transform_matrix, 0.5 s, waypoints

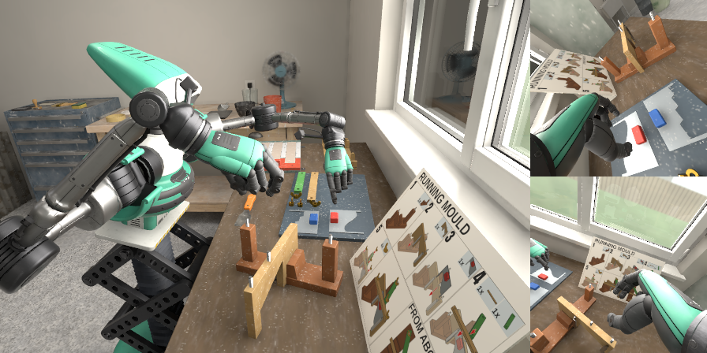R 451 -346 1161, 11 35 -93, 99 0 12, 36, tips 15 21 124, 24 72 125, 6 72 126, -10 41 66, -22 39 60. L 589 41 956, 8 -1 -100, -8 100 -2, 36, tips 15 -11 124, 15 -82 125, 6 -44 74, -10 -40 66, -22 -39 60. Base. Camera 583 -863 1413, -20 89 -40, 98 19 -6
right matrix: -0.038 0.993 0.115 0.451 0.937 -0.004 0.349 -0.346 0.347 0.121 -0.930 1.161; gripper: 0.036; thumb: 0.015 0.021 0.124; index: 0.024 0.072 0.125; middle: 0.006 0.072 0.126; ring: -0.010 0.041 0.066; little: -0.022 0.039 0.060
left matrix: -0.993 -0.084 0.084 0.589 -0.085 0.996 -0.008 0.041 -0.083 -0.015 -0.996 0.956; gripper: 0.036; thumb: 0.015 -0.011 0.124; index: 0.015 -0.082 0.125; middle: 0.006 -0.044 0.074; ring: -0.010 -0.040 0.066; little: -0.022 -0.039 0.060
base: 0.000 0.000 0.000

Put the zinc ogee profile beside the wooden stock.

right matrix: -0.048 0.992 0.118 0.450 0.939 0.005 0.345 -0.350 0.342 0.127 -0.931 1.168; index: 0.024 0.073 0.125; middle: 0.007 0.073 0.126; ring: -0.010 0.041 0.067; little: -0.021 0.039 0.060
left matrix: -1.000 0.012 -0.002 0.593 0.012 1.000 -0.014 0.044 0.002 -0.014 -1.000 0.900; gripper: 0.037; index: 0.015 -0.083 0.125; little: -0.021 -0.039 0.060
base: 0.000 0.000 0.001
